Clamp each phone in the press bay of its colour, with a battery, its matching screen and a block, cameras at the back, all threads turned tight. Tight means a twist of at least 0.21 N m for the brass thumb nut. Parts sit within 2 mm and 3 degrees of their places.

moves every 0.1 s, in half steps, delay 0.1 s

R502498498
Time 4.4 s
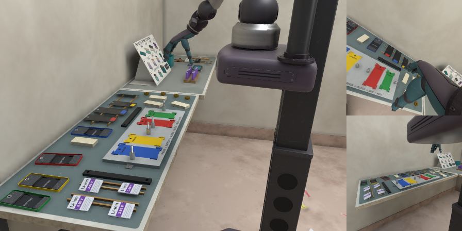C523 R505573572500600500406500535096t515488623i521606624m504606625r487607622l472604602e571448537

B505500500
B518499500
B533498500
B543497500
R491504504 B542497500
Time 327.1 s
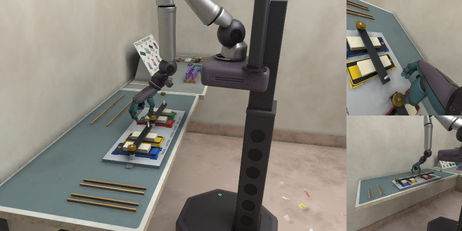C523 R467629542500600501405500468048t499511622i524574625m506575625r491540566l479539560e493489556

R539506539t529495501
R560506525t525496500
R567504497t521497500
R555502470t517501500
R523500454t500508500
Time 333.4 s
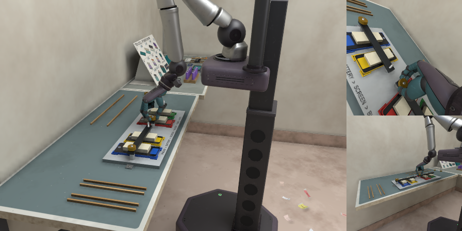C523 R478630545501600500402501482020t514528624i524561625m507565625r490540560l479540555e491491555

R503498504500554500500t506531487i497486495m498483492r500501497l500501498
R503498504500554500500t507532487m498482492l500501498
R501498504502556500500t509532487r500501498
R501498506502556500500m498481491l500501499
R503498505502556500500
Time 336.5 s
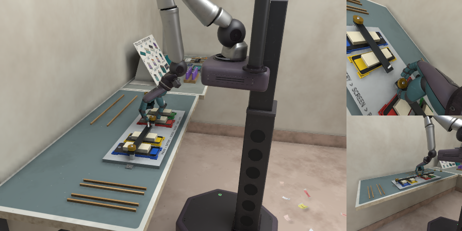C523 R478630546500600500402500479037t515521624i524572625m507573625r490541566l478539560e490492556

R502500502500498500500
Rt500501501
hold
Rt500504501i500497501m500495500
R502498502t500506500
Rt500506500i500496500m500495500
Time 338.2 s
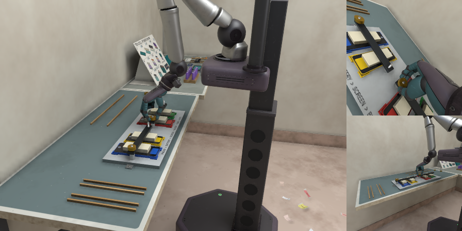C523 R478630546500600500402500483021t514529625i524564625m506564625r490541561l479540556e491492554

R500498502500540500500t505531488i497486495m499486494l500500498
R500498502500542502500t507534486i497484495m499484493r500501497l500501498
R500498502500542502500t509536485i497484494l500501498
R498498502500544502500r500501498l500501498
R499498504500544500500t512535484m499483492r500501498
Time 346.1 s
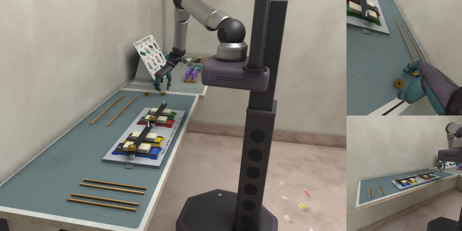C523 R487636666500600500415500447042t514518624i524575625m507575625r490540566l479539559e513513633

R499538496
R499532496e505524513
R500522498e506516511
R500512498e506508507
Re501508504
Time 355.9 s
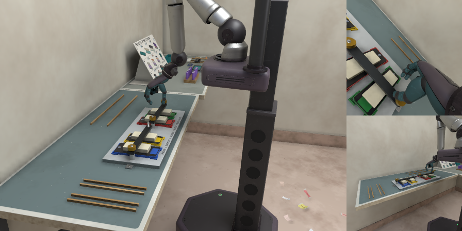C523 R479629593501600500400501495046t526512624i524573625m506573625r490542558l479539553e500490599

R539498543t486508499r500497504l500500502
R560500523t483499500r500498504l500501503
R561502490t485490501r500498503
R547504460t492485502r500500502l501500502
R512502449t498486502r500500502l501500501
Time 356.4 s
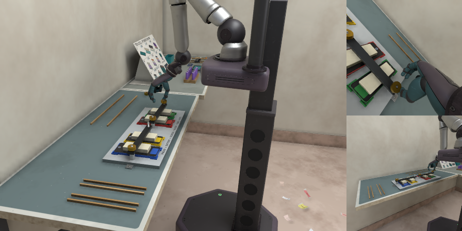C523 R486629598501600500400501495038t506522622i524575625m506575625r490539564l478540558e502490604

R480500451t503491502
R454500473t505496501r500501501l500500501
R442500497t507501501
R450498524t507508501
R468498545t504515501
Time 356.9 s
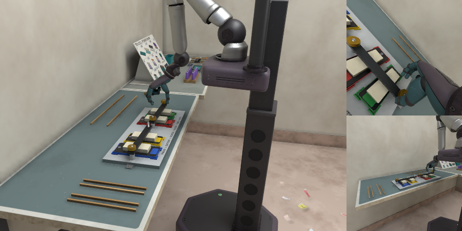C523 R481629592501600500400501495059t515501624i524575625m506575625r490540566l479540559e500490600

R499498553t498521500
R524498550t494524500
R543498532t487526499
R549500512t483523499
R534500485t480521498
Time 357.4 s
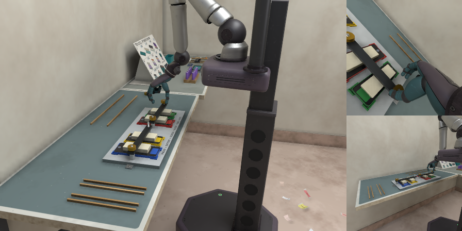C523 R485629598501600500400501496047t529513625i524575625m506575625r490540566l479540559e503490605

R511500465t484520497
R481500457t484517496
R456498466
R441498490t495515497
R434498515t501519497
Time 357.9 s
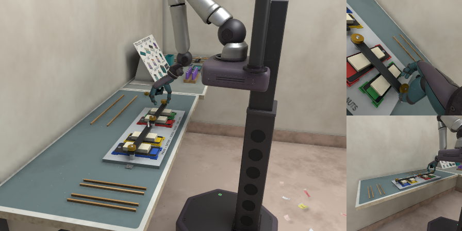C523 R484629592502600500400502495050t507510624i524575625m506575625r490540566l479540559e500491601

R451498541t502525497
R473498557t497529495
R512500559t488524495
R546500538t495502499
R558498505t503488503
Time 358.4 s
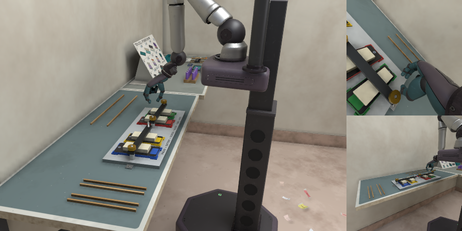C523 R481630599501600500400501496024t510536620i524575625m506575625r490540566l479540559e503490605

R552498475t505485504
R528500456t505487503
R501500447t507490502
R470500455t509495501
R448500474t508500500
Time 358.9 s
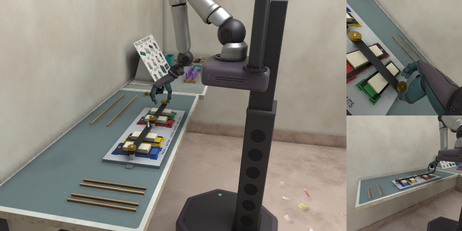C523 R485629593501600500400501495047t514513625i524575625m506575625r490540566l479540559e501491603

R444500505t506504500
R453498530t502508500
R479498547t498510500
R509498553t495510499
R539500543t488506499
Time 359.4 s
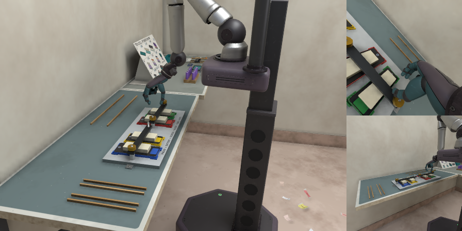C523 R478629596500600500400500495035t528525624i524575625m506575625r490540566l479540559e502490603

R560502523t486497500
R561502490t488488502
R550504463t491482503
R518502447t498481503
R483502448t504487502
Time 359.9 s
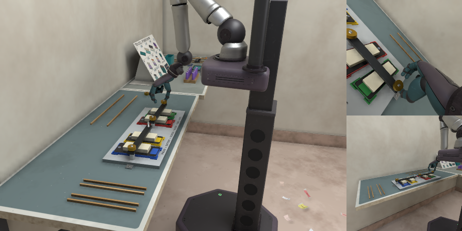C523 R486629597501600500400501495038t507521623i524575625m506575625r490540566l479540559e504490607

R455500468t506494501
R442500493t506499501
R449500522t506506500
R466498544t502513500
R496498552t496518500
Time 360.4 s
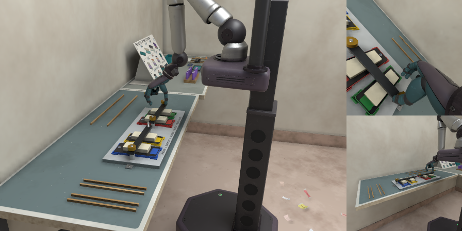C523 R479630593501600500400501495054t524505625i524575625m506575625r490540566l479540559e501490602

R524498550t493518500
R544498534t486520499
R552500514t479517499
R541502492t475511499
R521500473t473505499
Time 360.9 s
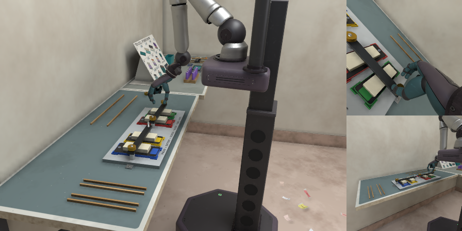C523 R486630596501600500400501496037t529523624i524575625m506575625r490540566l479540559e504491606

R485498468t477505498
R457500470t482506497
R441498492
R438498515t494513497
R453498540t498520498
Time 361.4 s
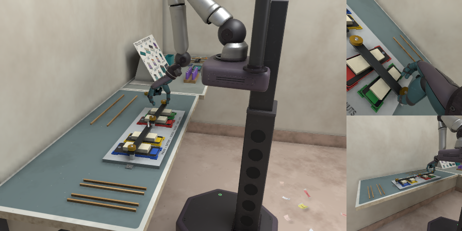C523 R482630592502600500400502496057t508503624i524575625m506575625r490540566l479540559e501491602

R472498555t498529498
R499498555t495535497
R521498545t490540495
R534498518t492543494
R545500481t503525494
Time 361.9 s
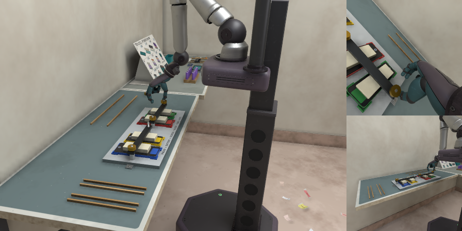C523 R483630599501600500400501496025t507535620i524575625m506575625r490540566l479540559e505490608

R530498457t506492503
R508498447t505481505
R490500439t510474507
R481502437t516475506
R460502453t523478505
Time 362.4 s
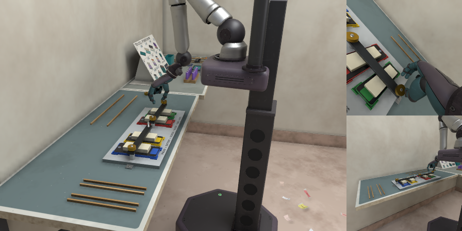C523 R483629594499600501400500495033t490527619i524575625m506575625r490540566l479540559e502490604

R443504483t534482505
R452504526t541488505
R478504564t543493505
R534504575t531495501
R575502560
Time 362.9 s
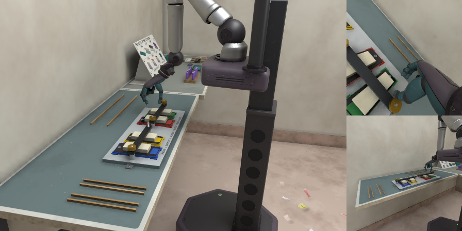C523 R476629598501600500400501494042t533517624i524575625m506575625r490540566l479540559e504490606

R592502512t503495500
R587502468t498484502
R568504454t496471505
R548508464t494459508
Rt489453508
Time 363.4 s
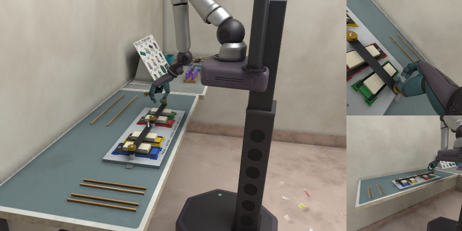C523 R488629596501600500400501496040t535520623i524575625m506575625r490540566l479540559e505491609

Rt487488502
Rt487510500
Rt489516500
hold
hold
